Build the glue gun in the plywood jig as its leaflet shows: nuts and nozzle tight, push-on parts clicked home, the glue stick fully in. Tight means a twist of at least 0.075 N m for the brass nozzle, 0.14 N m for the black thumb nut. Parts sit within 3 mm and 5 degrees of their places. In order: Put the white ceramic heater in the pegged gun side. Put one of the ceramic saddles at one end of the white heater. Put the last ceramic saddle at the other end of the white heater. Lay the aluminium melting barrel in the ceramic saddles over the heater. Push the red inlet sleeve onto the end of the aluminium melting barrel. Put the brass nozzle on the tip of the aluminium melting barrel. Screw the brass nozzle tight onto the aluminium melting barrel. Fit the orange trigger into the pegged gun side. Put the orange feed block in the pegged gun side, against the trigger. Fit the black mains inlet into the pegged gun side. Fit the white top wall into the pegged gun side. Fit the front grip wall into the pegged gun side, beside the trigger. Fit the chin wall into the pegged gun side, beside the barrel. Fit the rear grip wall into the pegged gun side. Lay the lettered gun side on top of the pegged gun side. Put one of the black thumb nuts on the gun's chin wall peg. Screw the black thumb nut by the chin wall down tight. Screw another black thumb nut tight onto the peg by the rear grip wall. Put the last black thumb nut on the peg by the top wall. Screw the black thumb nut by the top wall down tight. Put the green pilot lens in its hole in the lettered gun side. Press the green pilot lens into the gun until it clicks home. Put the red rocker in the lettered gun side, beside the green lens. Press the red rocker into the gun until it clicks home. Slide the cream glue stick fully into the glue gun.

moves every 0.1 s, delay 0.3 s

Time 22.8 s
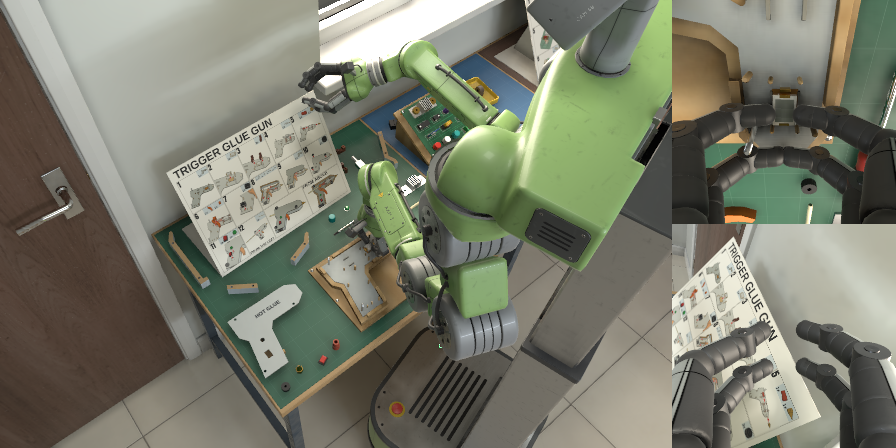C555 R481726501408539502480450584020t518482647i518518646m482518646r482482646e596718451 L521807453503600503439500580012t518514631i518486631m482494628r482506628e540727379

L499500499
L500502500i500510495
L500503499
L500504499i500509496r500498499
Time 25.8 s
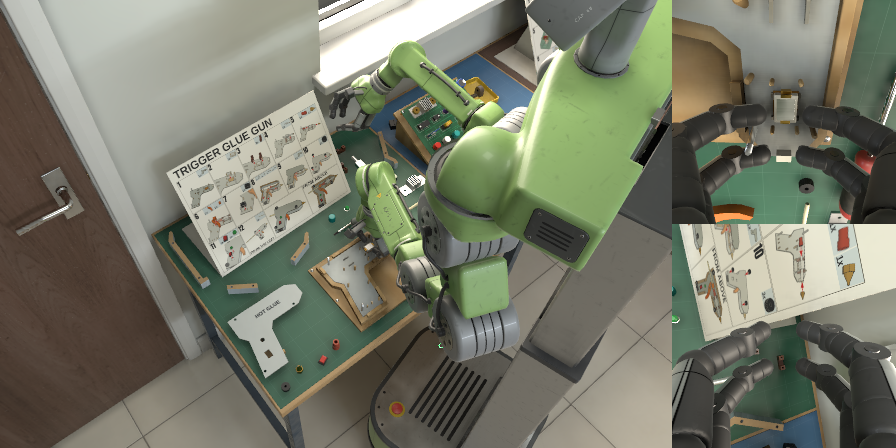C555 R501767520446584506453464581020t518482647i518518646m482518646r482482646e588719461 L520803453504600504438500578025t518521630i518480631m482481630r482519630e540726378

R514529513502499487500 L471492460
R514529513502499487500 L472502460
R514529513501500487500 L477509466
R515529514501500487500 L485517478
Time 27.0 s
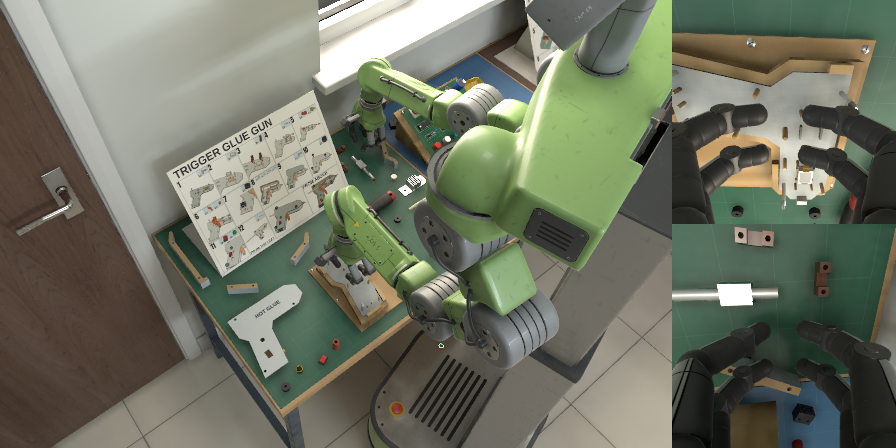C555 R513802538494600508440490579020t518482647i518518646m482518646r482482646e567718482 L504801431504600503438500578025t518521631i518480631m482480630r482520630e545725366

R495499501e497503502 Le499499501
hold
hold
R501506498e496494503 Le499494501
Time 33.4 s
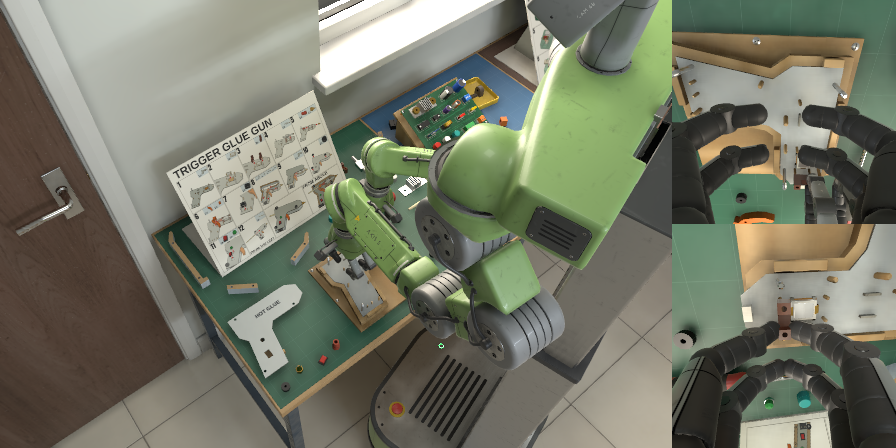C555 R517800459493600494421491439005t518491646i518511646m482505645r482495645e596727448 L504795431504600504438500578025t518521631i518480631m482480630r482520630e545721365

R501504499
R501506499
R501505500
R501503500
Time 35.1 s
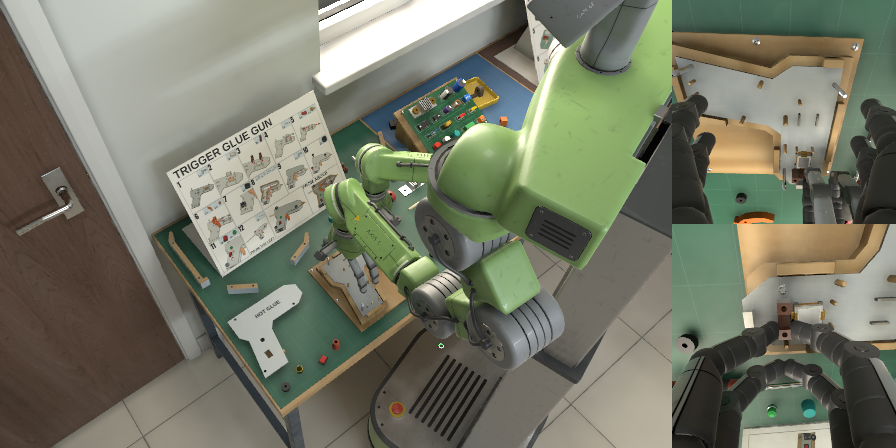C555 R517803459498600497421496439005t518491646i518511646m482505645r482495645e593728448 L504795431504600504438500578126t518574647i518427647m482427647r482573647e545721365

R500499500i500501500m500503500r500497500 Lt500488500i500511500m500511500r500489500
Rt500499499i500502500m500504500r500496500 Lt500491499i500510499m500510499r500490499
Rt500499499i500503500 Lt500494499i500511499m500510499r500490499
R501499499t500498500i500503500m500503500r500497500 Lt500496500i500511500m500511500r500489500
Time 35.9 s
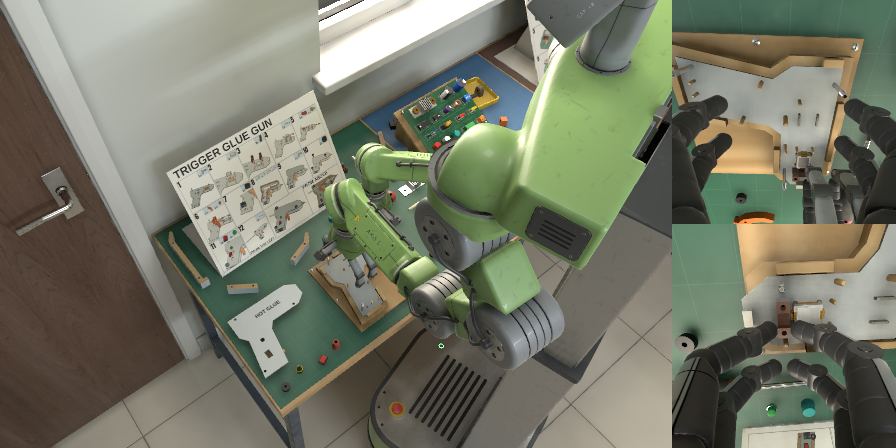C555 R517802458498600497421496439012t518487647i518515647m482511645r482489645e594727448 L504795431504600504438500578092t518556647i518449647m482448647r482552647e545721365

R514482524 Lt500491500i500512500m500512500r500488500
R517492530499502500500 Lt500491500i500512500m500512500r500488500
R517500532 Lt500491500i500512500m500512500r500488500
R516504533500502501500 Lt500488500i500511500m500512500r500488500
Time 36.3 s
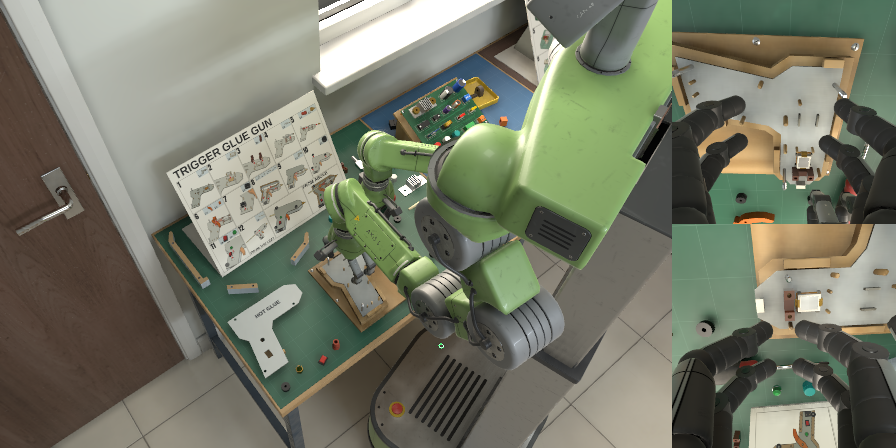C555 R518793461497600497421496439019t518483647i518518647m482516646r482484646e596725448 L504795431504600504438500578069t518547647i518462647m482461647r482539647e545721365

R513505534 Lt500488500i500505500m500505500r500495500
R510506535 Lt500488500i500504500m500505500r500496500
R504506536500502501500 Lt500498500
R500506535 Lt500497499i500509498m500510498r500490498
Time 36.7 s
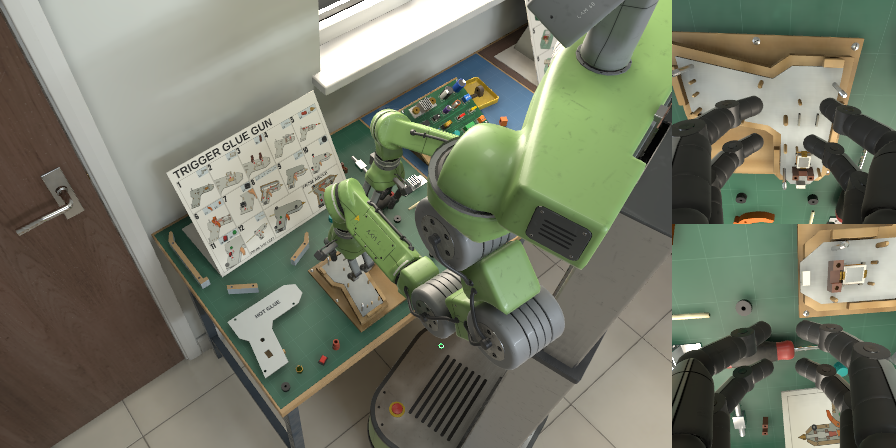C555 R526792476496600496419494442020t518482647i518518647m482518646r482482646e599725448 L504795431504600504438500578039t518532647i518478647m482477647r482523647e545721365

R494505535501502501500 Lt500498500i500501500m500501500r500499500
R490505535 Lt500496500
R487504534501502501500 Lt500496501
R484503532500502501500 Lt500498500i500503499m500503499r500496499
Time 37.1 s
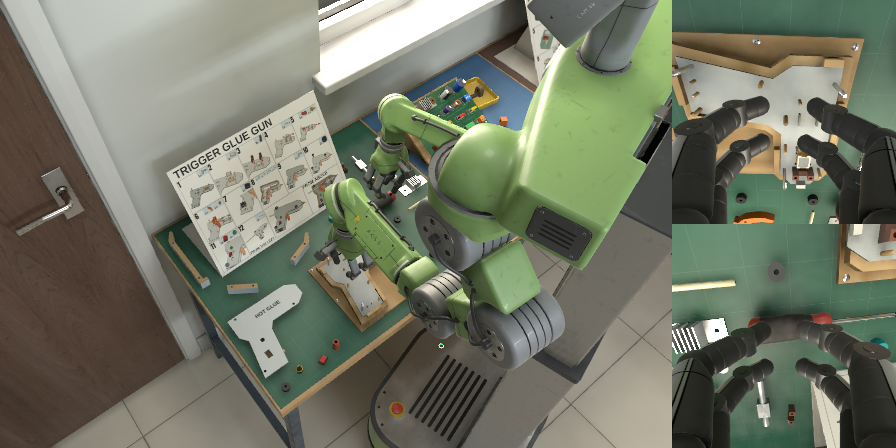C555 R527795491495600495418493443020t518482647i518518647m482518646r482482646e593726453 L504795431504600504438500578026t518525646i518483646m482483646r482517646e545721365

R482503531 Lt500493498i500512496m500512496r500488496
R482503531500501501500 Lt500499500i500499500m500499500r500501500
R482503531501502502500
R483503532
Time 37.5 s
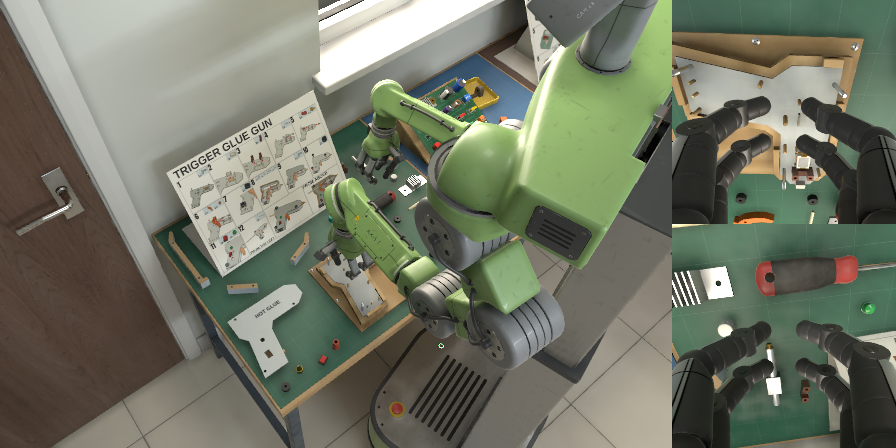C555 R521797506494600495417492445020t518482647i518518647m482518646r482482646e583726462 L504795431504600504438500578022t518521646i518483646m482483646r482517646e545721365

R482502531501502501500
R482502531500502501500
R480503525 Lm500499500
R477504515501501501500
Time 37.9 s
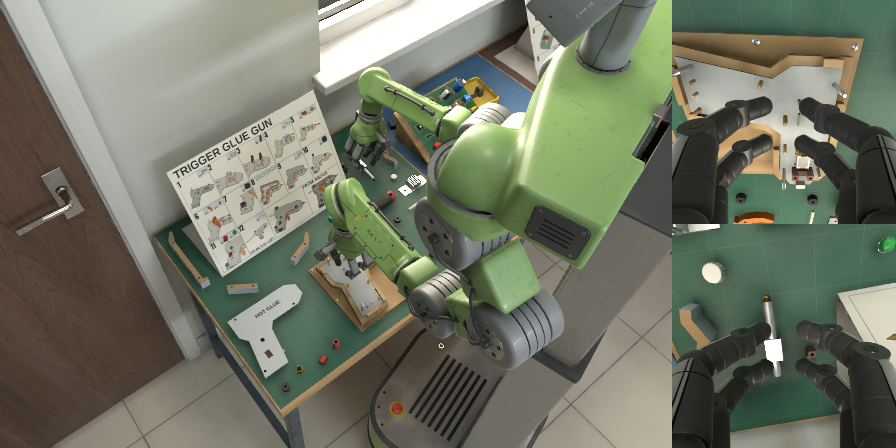C555 R513799519493600495416491447020t518482647i518518647m482518646r482482646e573723473 L504795431504600504438500578022t518520647i518481646m482481646r482519646e545721365

R475505504501501501500
R475505494
R482503492
R492501494
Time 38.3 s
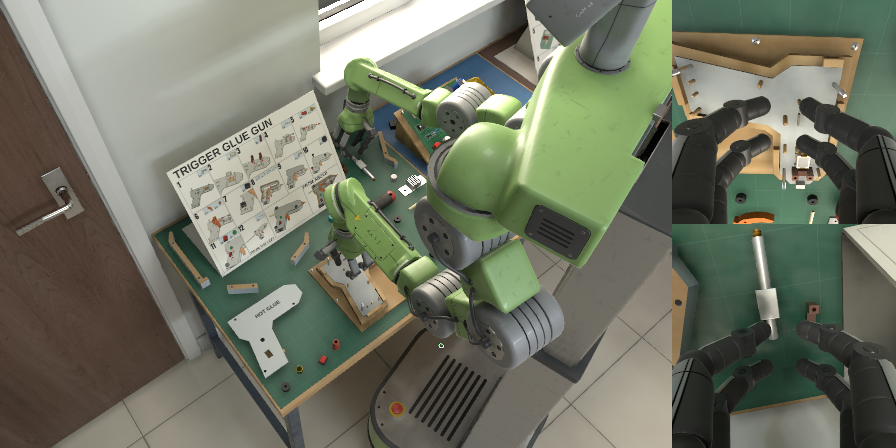C555 R504801528492600494415490449020t518482647i518518647m482518646r482482646e563719482 L504795431504600503438500578023t518520647i518481646m482480646r482519646e545721365

R498499498
hold
hold
R501507499500500501500
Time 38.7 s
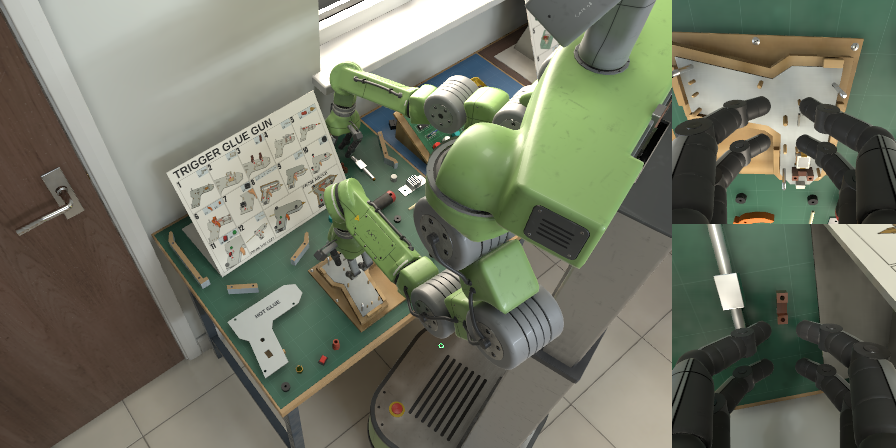C555 R497802526492600495415490449020t518482647i518518647m482518646r482482646e560717482 L504795431504600504438500578023t518520647i518481646m482480646r482519646e545721365

R500514499
R501517499
R500513500t500503500i500497500m500498501r500502501
R501509499t500505500i500495500m500496501r500504501
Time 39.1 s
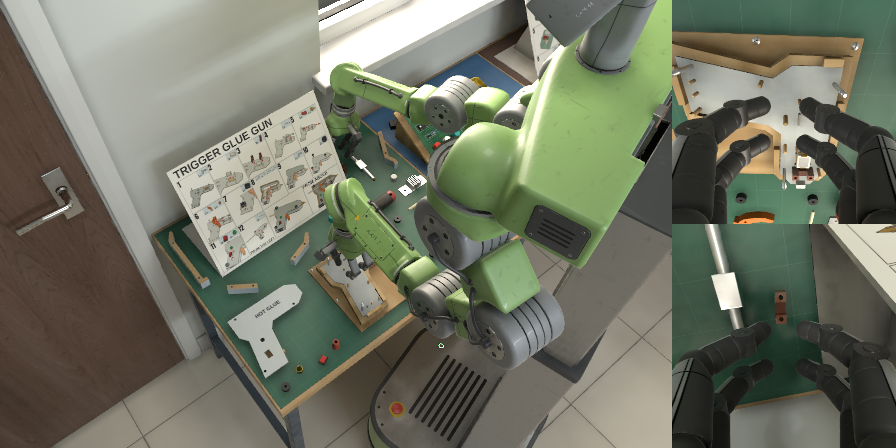C555 R497804526491599494415489449020t518482647i518518647m482518646r482482646e559718483 L504795431504600503438500578023t518520647i518481646m482480646r482519646e545721365

Rt500505500i500495500m500496500r500504500
R501500499t500505500i500495500m500494500r500506500
Rt500505500i500495500m500494500r500506500
R501499499500501500500t500503500i500495500m500495500r500505500
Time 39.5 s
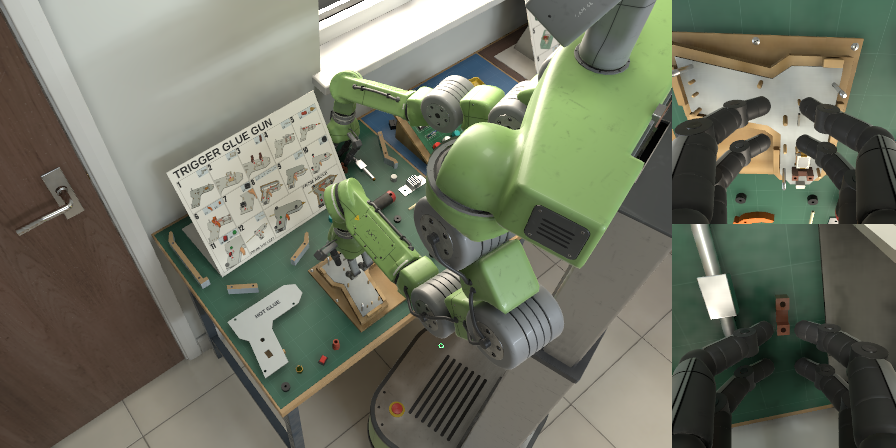C555 R497809526491599494415489449015t518485647i518516647m482516647r482484647e558718484 L504795431504600503438500578023t518520647i518481646m482480646r482519646e545721365

Rt500500499i500500499m500494500r500506500
Ri500500499m500494500r500506500
Rt500507498i500491497m500494497r500506497
Rt500512496i500484494m500488493r500512493
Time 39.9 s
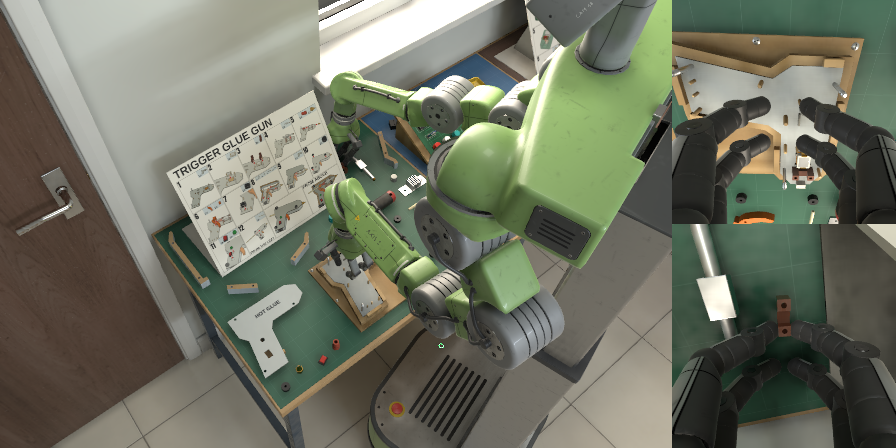C555 R497809526491599495414489450007t518489647i518512648m482509647r482491647e558719484 L504795431504600504438500578023t518520647i518481646m482480646r482519646e545721365

Rt500515494i500479491m500484490r500516490
hold
Rm500485492r500515492
L500499499500498501500
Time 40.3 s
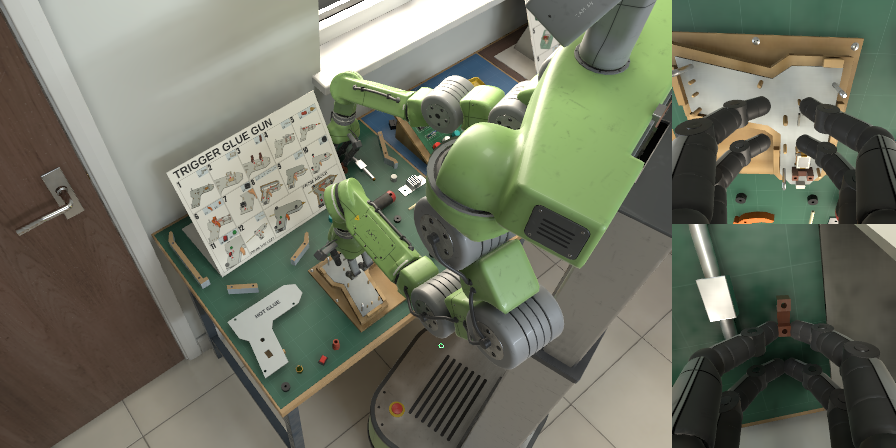C555 R497809526491599495414489450005t518490647i518511647m482506646r482494646e558719484 L504795431504600503438500578023t518520647i518481646m482480646r482519646e545721365

R500496499 L499498498499490501500
R501491499 L499497497498481502500
R502483500500499500500 L498496495497473503500e500501500
R505478501e508501496 L498495494497467504500e500502499
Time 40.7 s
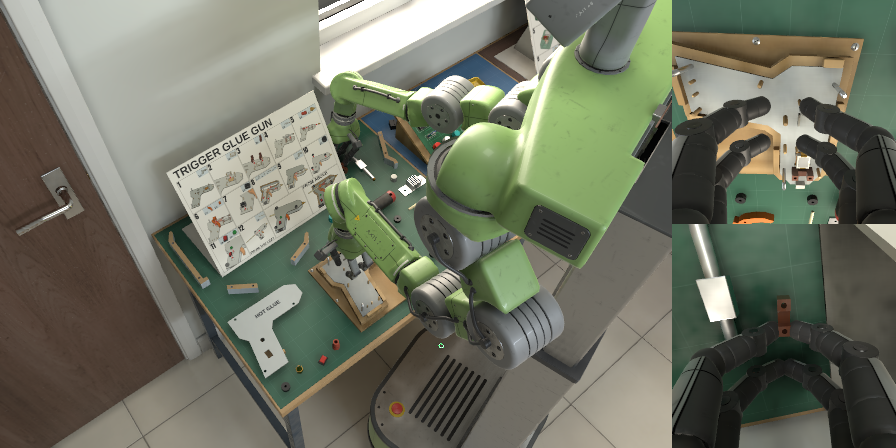C555 R497809526491599495414489450005t518491647i518511647m482505645r482495645e558719484 L504795431504600503437500578023t518520647i518481646m482480646r482519646e545721365

R515480506e514505496 L497495493497461505500e500500499
R527488508500499500500e519508496 L497495493497457505500e500502500
R529493498 L496495493498455506500
R526495484500499499500 L496494493499454508500
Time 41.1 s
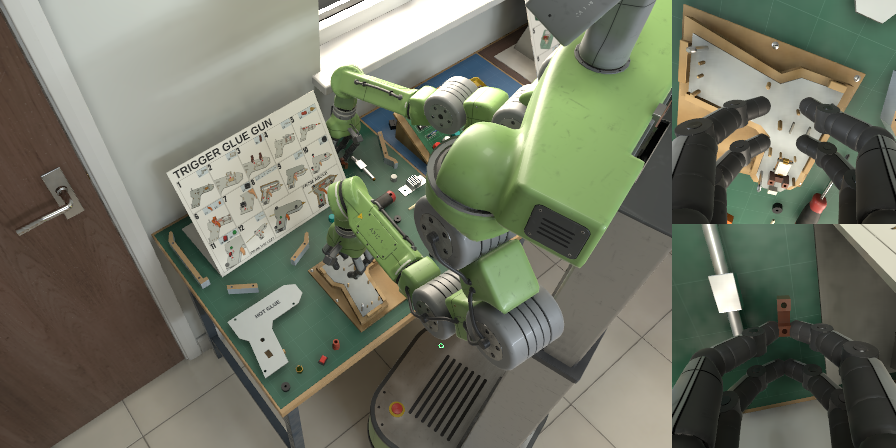C555 R498802527491599495415489449005t518491647i518511647m482505645r482495645e562720482 L503793429498600500410499544023t518520647i518481646m482480646r482519646e546721364

R522495474 L496494491499453509500e500502499
R520495469500499499500 L496494491500453509500
R519496466500498499500 L496494492502453510500e500504500
R519496466500498499500 L496494492503453511500
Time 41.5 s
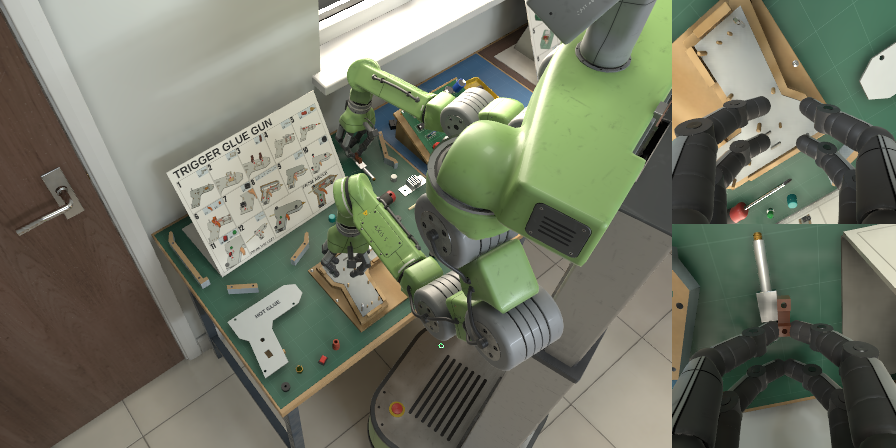C555 R510799525491599495415490448005t518491647i518511647m482505645r482495645e572724474 L501791426491599494403490480023t518520647i518481646m482480646r482519646e546721363

R519496466500498498500 L496494493503453511500
R519496466 L496495493504454512500e499500500
R518496467500498499500 L496494493505454513500e500504499
R515496468500498499500 L496495492506455514500
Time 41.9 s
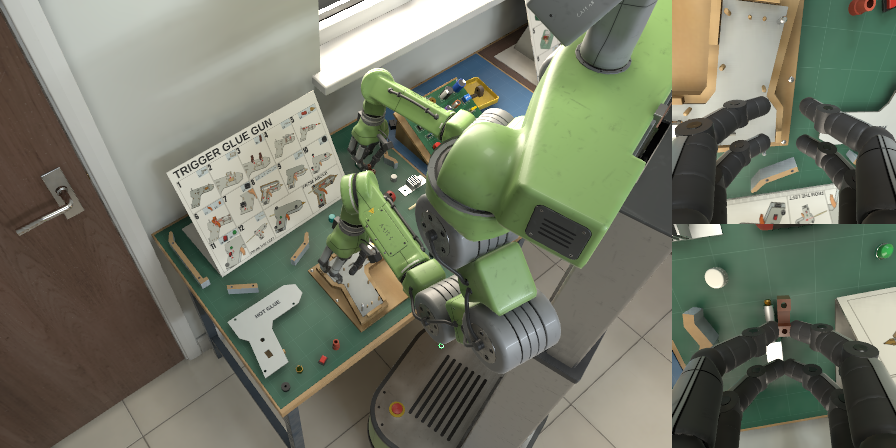C555 R518797511492600496416491446005t518491647i518511647m482505645r482495645e583727463 L499788422483598487439479424023t518520647i518481646m482480646r482519646e546721363

R500495472500498499500 L496494493507456514500
R484494476500498498500 L497495492507459514500e500500499
R472492476501497497500e483492502 L496495494507464513500e500505499
R466490473501497497500 L496497495506470511500e500503499
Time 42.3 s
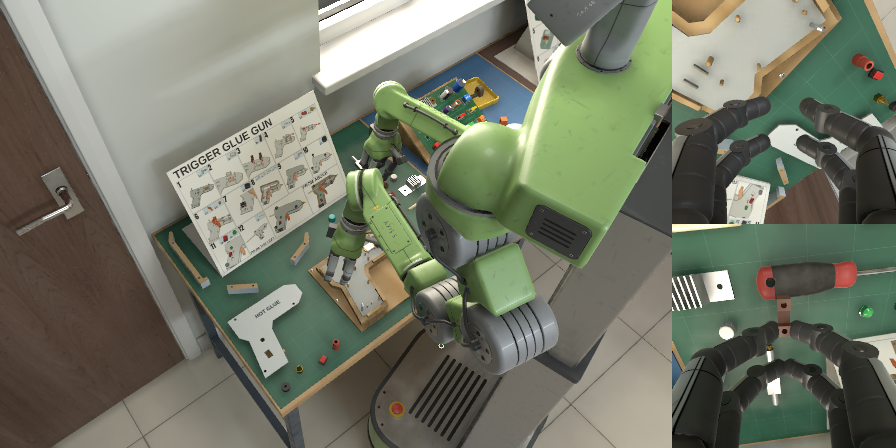C555 R524796498493600497418493444005t518491647i518511647m482505645r482495645e590728455 L497786419475595480503480402023t518520647i518481646m482480646r482519646e546721362

R465489471501497498500 L497497496506476509500
R468490473501497498500 L499498496504481507500
R474492477501497499500 L501498497502489505500
R480493482501498499500 L501498499
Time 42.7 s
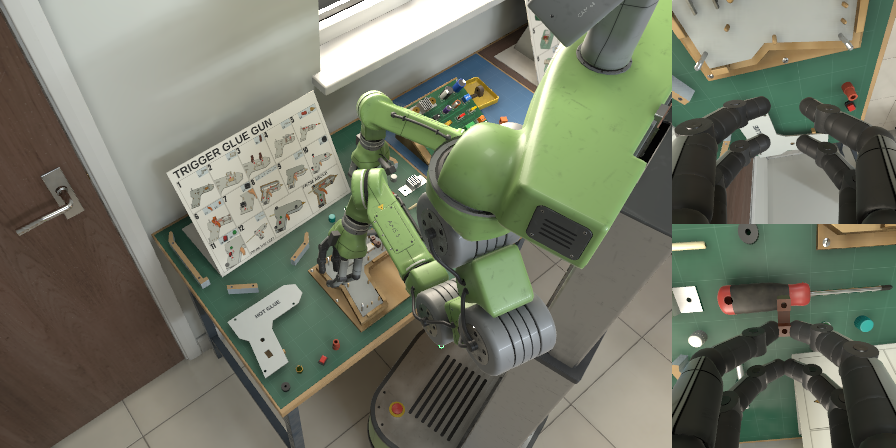C555 R512792488497600498420497441005t518491647i518511647m482505645r482495645e582724456 L495784417470592476551494414023t518520647i518481646m482480646r482519646e546722362

R489496489
hold
R501499500
hold
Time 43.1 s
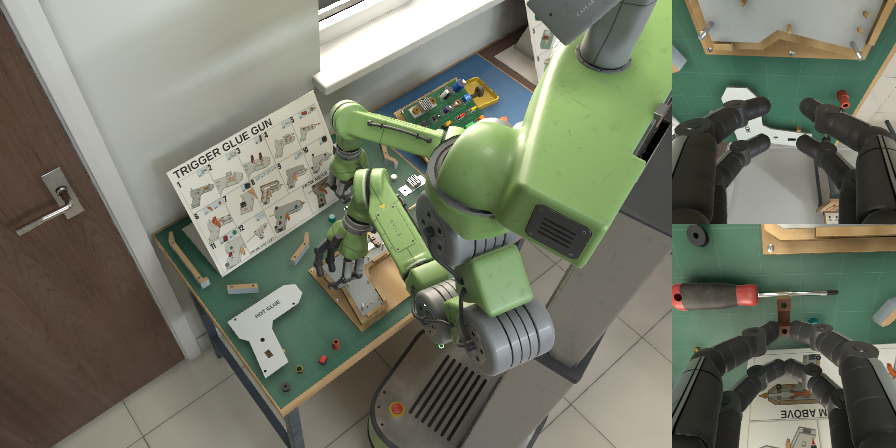C555 R503790480500600500422500438005t518491647i518511647m482505645r482495645e576722455 L494784416468591474563500422023t518520647i518481646m482480646r482519646e546721362

hold
hold
B497503500
B488511500
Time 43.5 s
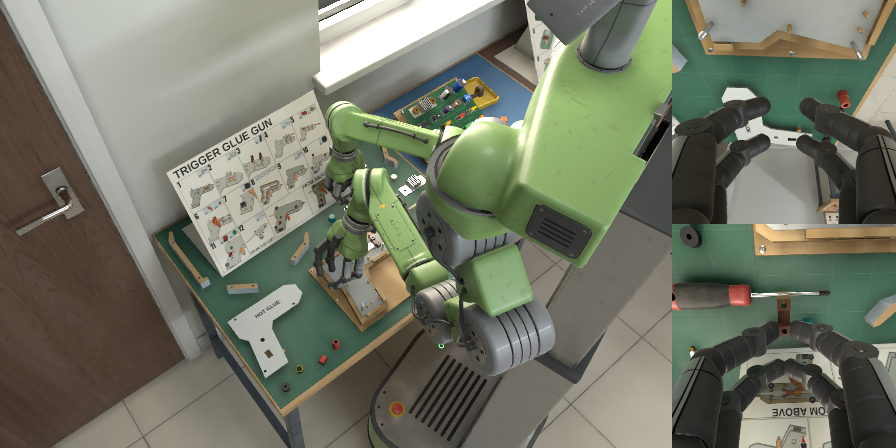C555 R502789479500600500422500438005t518491647i518511647m482505645r482495645e575722455 L494784416468591474563500422023t518520647i518481646m482480646r482519646e546721362

L501499498501500500500 B476522500
L502499495 B466531500
B462535500
B464533501
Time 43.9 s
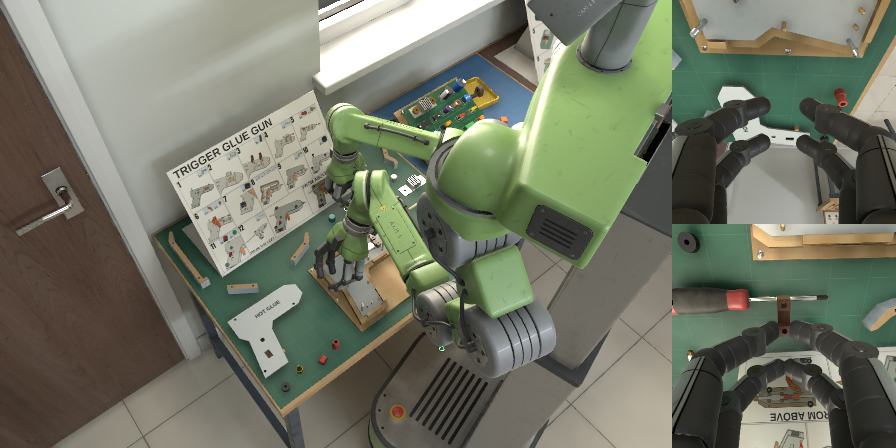C555 R502790476500600499422499438005t518491647i518511647m482505645r482495645e575722453 L495784413468591473563499422023t518520647i518481646m482480646r482519646e546721359

B473526501
B485515500
hold
hold
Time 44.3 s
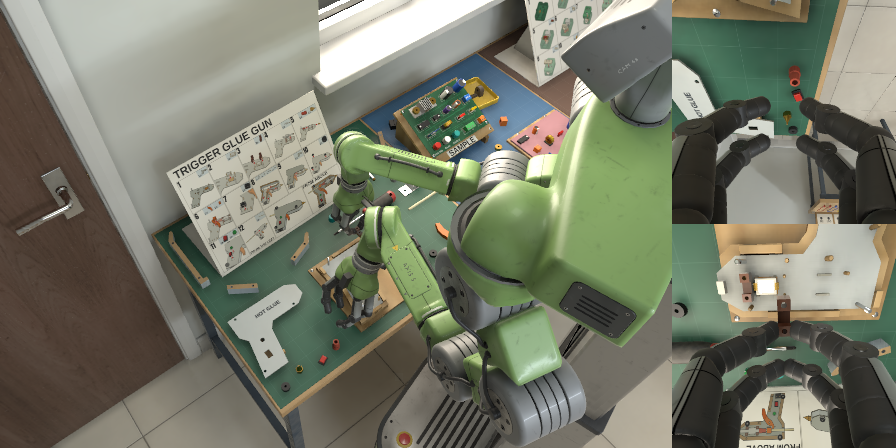C555 R507788451500600501422500437005t518491647i518511647m482505645r482495645e580722430 L500784388468591476563501422023t518520647i518481646m482480646r482519646e551721336

hold
hold
hold
hold
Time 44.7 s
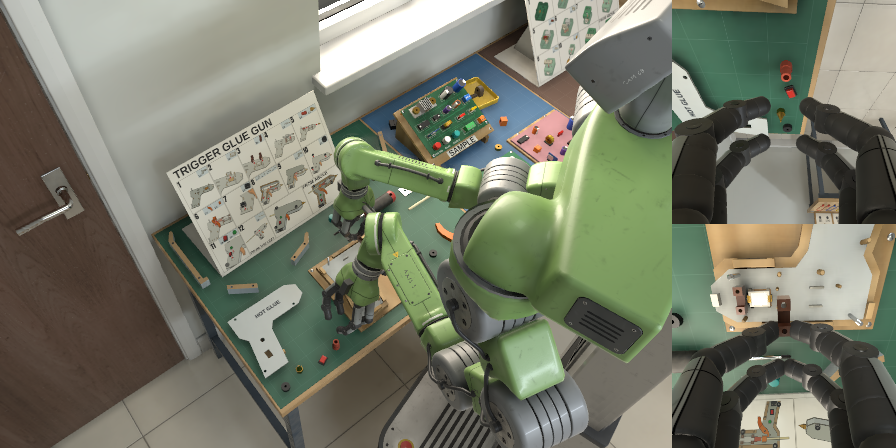C555 R506790453500600499422500438005t518491647i518511647m482505645r482495645e580722428 L499784390468591474562500422023t518520647i518481646m482480646r482519646e551722335

hold
hold
hold
hold
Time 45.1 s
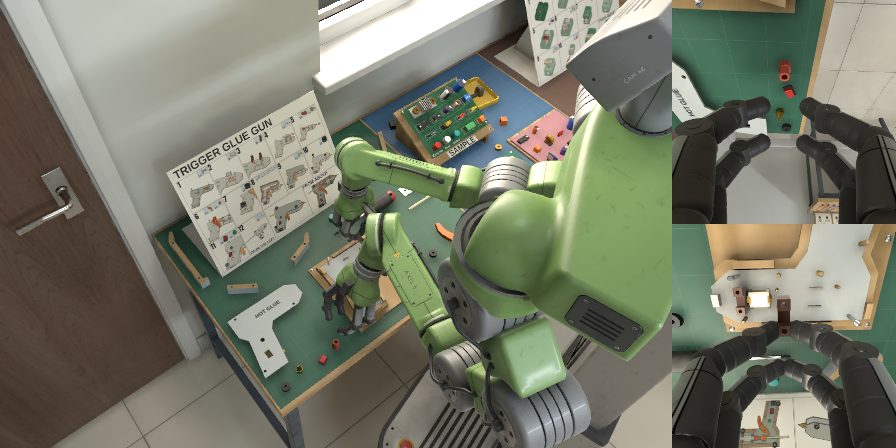C555 R507789451500600500422500438005t518491647i518511647m482505645r482495645e580722428 L500784388468591475563501422023t518520647i518481646m482480646r482519646e551721334

R503510501498500503500
R506521501496500505500
R508526501495500506500
R506522502496500505500
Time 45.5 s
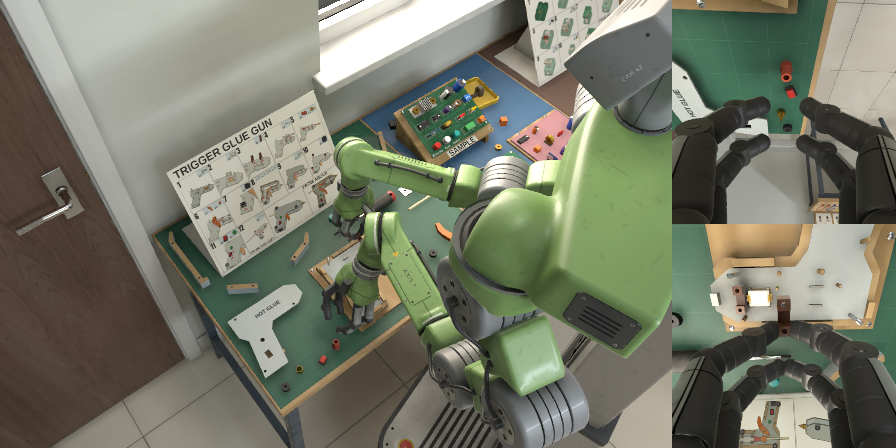C555 R506789452499600500422499438005t518491647i518511647m482505645r482495645e580722428 L499784389468591475563500422023t518520647i518481646m482480646r482519646e551722335

R504513502498500503500
R502505501
R500500500
hold
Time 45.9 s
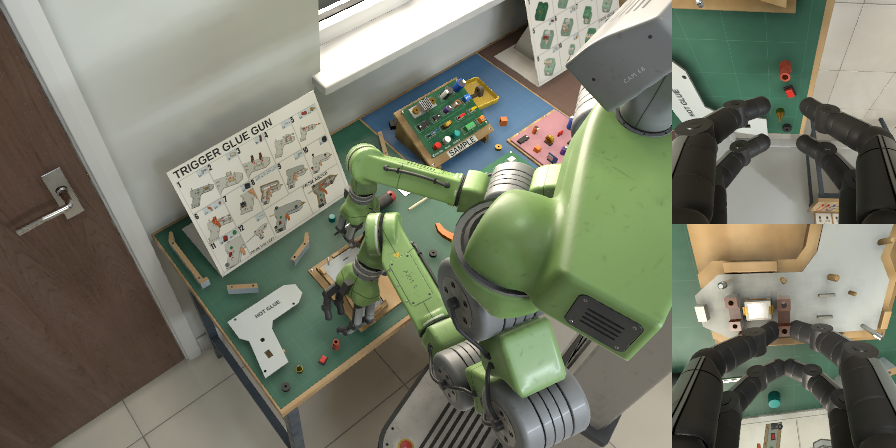C555 R509800453492599493422490438005t518491647i518511647m482505645r482495645e584726429 L499784389468591475563500422023t518520647i518481646m482480646r482519646e551722334

hold
R501499499500502500500
R501500499500503499500
R501503499
R500504500
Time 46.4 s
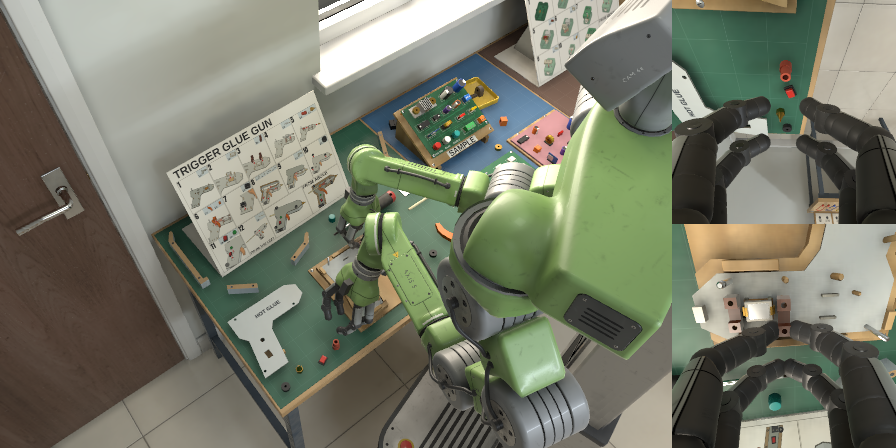C555 R508800453492599493422490438005t518491647i518511647m482505645r482495645e584726429 L499784389468591475563500422023t518520647i518481646m482480646r482519646e551721334

R501505500
R501505500
hold
hold
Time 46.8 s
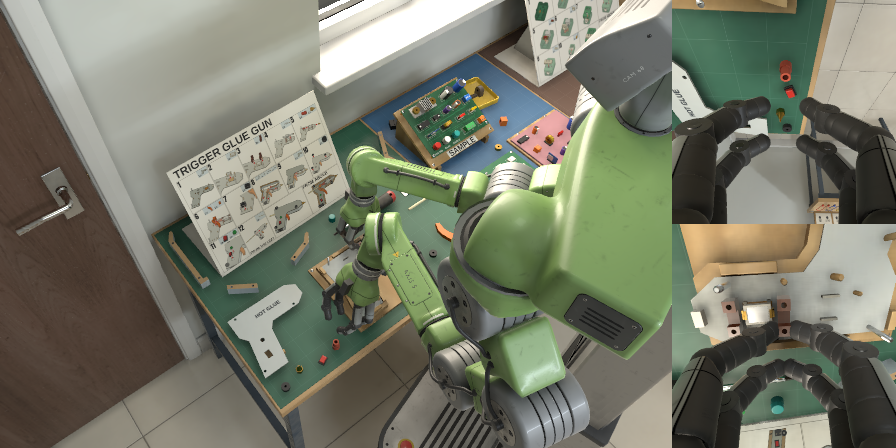C555 R508801453493600493421490440005t518491647i518511647m482505645r482495645e584727429 L499784389468591475563500422023t518520647i518481646m482480646r482519646e551721334

hold
Rt500507497i500490496m500492496r500508496
R500499499t501500500i500499500m500499500r500501500
Rt500499500i500501500m500501500r500499500
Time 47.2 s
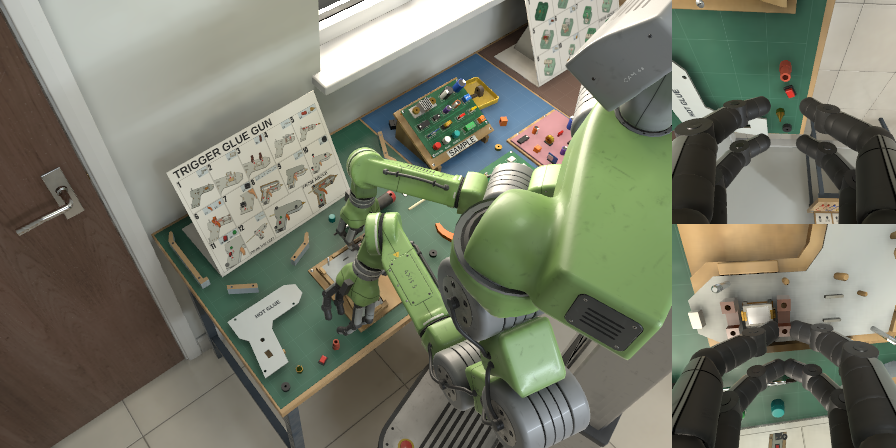C555 R508802453493600493421490440005t519491647i518511647m482505645r482495645e584727429 L499784389468591475563500422023t518520647i518481646m482480646r482519646e551721334

Rt500498500i500501500m500501500r500499500
Rt500498499i500501499m500502499r500498499
R501498500t500497500i500502500m500502500r500498500
R502488501501501500500t500496500i500504500m500503500r500497500
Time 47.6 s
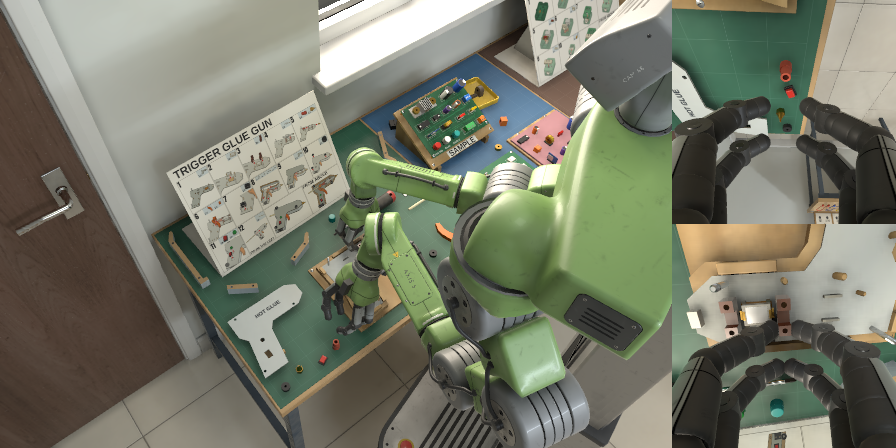C555 R508802452493600493420490440009t519489647i518513648m482507646r482493646e583727429 L499784389468591475563500422023t518520647i518481646m482480646r482519646e551722334

R504477505502501501500i500503499m500505500r500496500
R508475516504500502500t500493500i500507500m500510501r500490501
R514480529506500502500t500492500i500507500m500512501r500488501
R519487540507501503500r500490501
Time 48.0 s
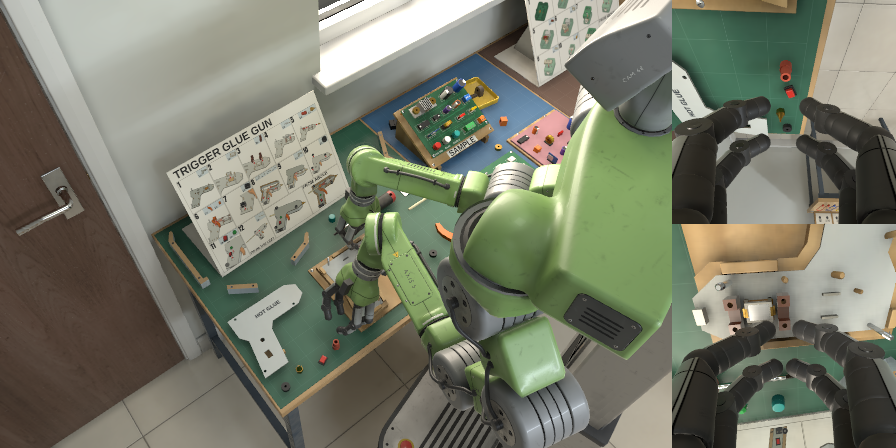C555 R509797453492600495420491441016t519485647i518516647m482510645r482490645e585726428 L499784389468591475563500422023t518520647i518481646m482480646r482519646e551721334

R521492548508501503500
R515495554509501504500
R507496557510501504500m500501500
R499496559510501504500
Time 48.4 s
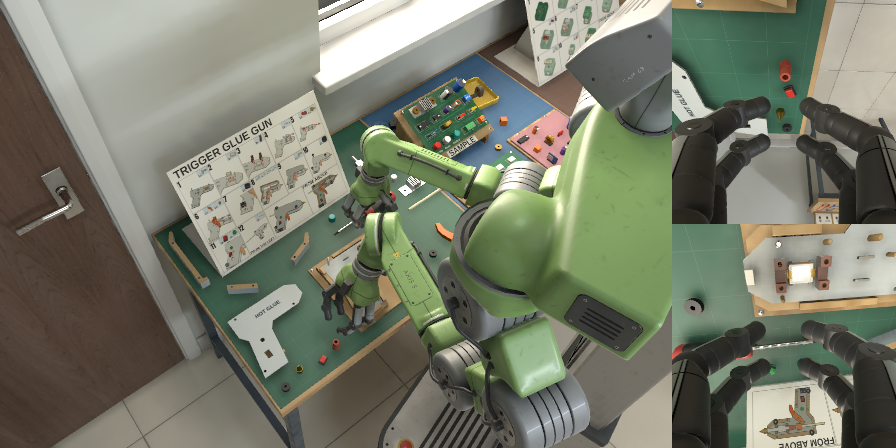C555 R515791469488599504420493440030t519477647i518523647m482522646r482478647e590726429 L499784389468591475563500422023t518520647i518481646m482480646r482519646e551722334

R495496559510501504500
R493495559510502504500
R493496558510502504500
R493499556510501504500
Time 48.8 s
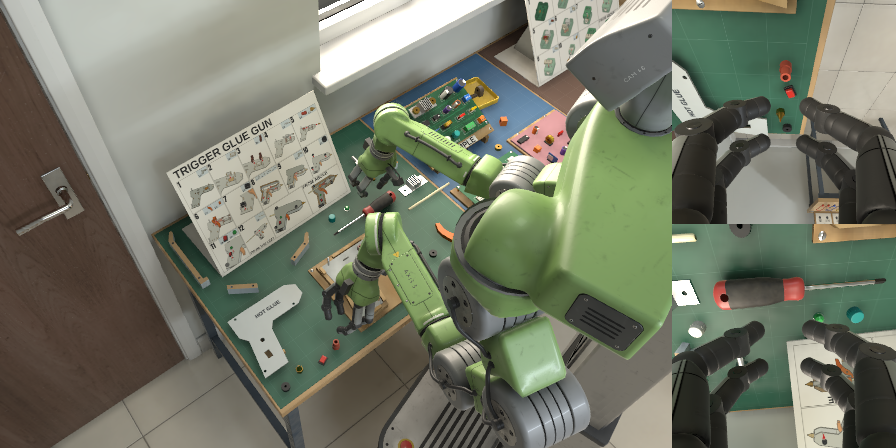C555 R516790494482597517420496441030t519477647i518523647m482523646r482477647e587727436 L499784389468591475563500422023t518520647i518481646m482480646r482519646e551722334

R493505551510501504500
R495515538508501504500
R496523525507501503500
R498526512
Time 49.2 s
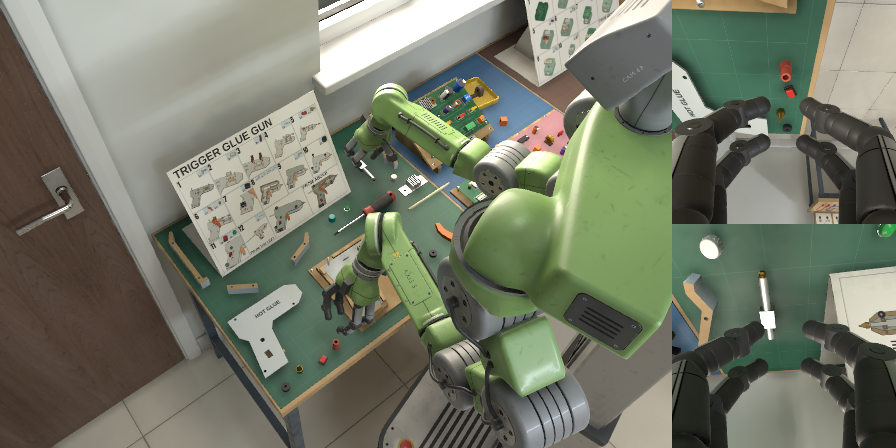C555 R513790518478593529419499442030t519477647i518523647m482523646r482477647e581726445 L499784389468591475563500422023t518520647i518481646m482480646r482519646e551721334

R499523504
R500514499
hold
hold
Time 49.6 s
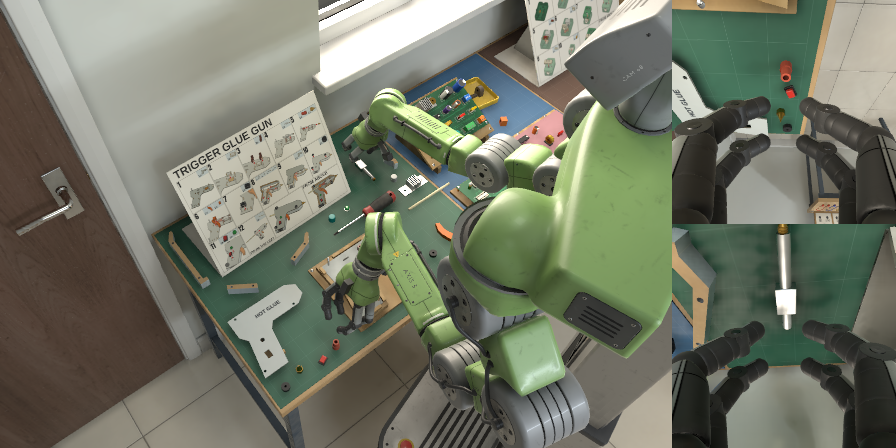C555 R512800526476591534418500443030t519477647i518523647m482523646r482477647e579727449 L499784389468591475563500422023t518520647i518481646m482480646r482519646e551721334

R500499499
hold
hold
R499506499500499500500
R498513499500498501500
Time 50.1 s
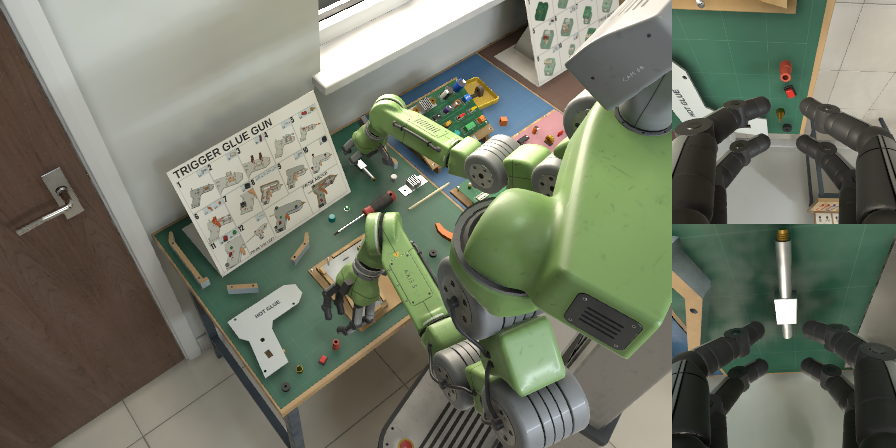C555 R512801525476591535418500443030t519477647i518523647m482523646r482477647e579728449 L499784389468591475563500422023t518520647i518481646m482480646r482519646e551721334

R498515499500498501500
R500512499t500503500i500496500m500497500r500503500
R500507499t500509500i500491500m500492500r500508500
R501503499t500505500i500497500m500497500r500503500
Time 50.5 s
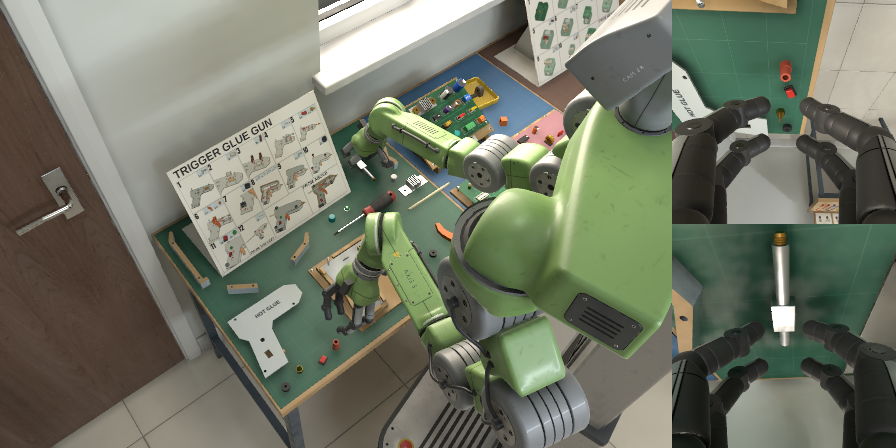C555 R511806525475591534419500441030t519477647i518523647m482523646r482477647e578728450 L499784389468591475563500422023t518520647i518481646m482480646r482519646e551721334

R500500499t500506498i500490497m500490497r500510497
Rt500513494i500480491m500481492r500520492
Rt500520491i500471486m500472487r500528487
Ri500472486
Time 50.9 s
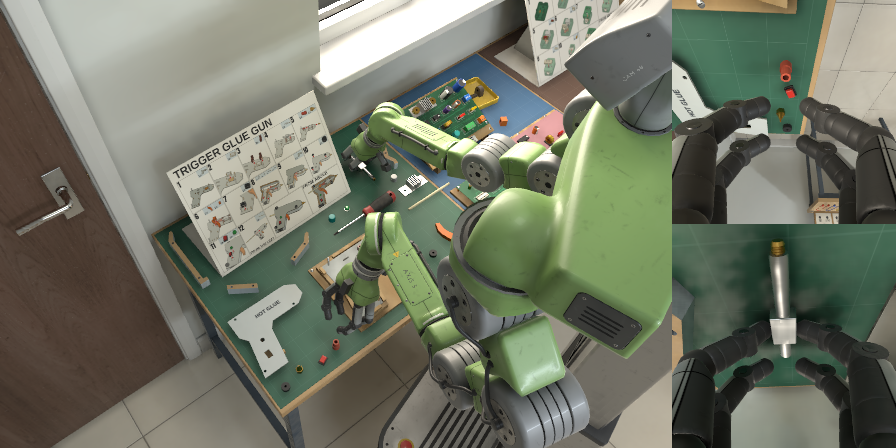C555 R511808525474590534419500441018t519483646i518517647m482516646r482484646e578728450 L499784389468591475563500422023t518520647i518481646m482480646r482519646e551721334

Rt500520491
hold
Ri500472486
hold
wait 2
